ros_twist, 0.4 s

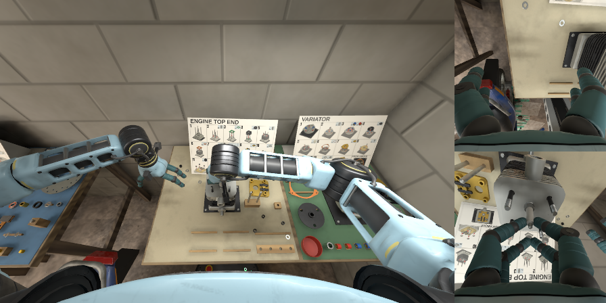R 405 28 1029, 34 10 -93, -19 98 3, 7, tips 18 -12 130, 19 12 131, -19 6 128, -19 -5 128. L 398 246 1004, -1 0 -100, 0 -100 0, 112, tips 19 77 124, 19 -77 124, -19 -77 124, -19 77 125. Base. Head 0 52. Camera 130 2 1525, 62 0 -79, 0 -100 0

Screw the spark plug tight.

right_twist: {linear: {x: -0.018, y: 0.024, z: 0.001}, angular: {x: -0.01, y: 0.02, z: 2.05}}
right_gripper: {position: 0.014}
right_thumb: {thumb_x: 0.000, thumb_y: -0.019, thumb_z: 0.005}
right_index: {index_x: 0.000, index_y: 0.025, index_z: 0.008}
right_middle: {middle_x: 0.000, middle_y: 0.018, middle_z: 0.005}
right_ring: {ring_x: 0.000, ring_y: -0.018, ring_z: 0.005}
left_twist: {linear: {x: 0.000, y: 0.000, z: 0.000}, angular: {x: 0.00, y: 0.00, z: 0.00}}
left_gripper: {position: 0.112}
left_thumb: {thumb_x: 0.000, thumb_y: 0.000, thumb_z: 0.000}
left_index: {index_x: 0.000, index_y: 0.000, index_z: 0.000}
left_middle: {middle_x: 0.000, middle_y: 0.000, middle_z: 0.000}
left_ring: {ring_x: 0.000, ring_y: 0.000, ring_z: 0.000}
cmd_vel: {linear: {x: 0.000, y: 0.000}, angular: {z: 0.000}}
head: {pan: 0.00, tilt: 0.00}
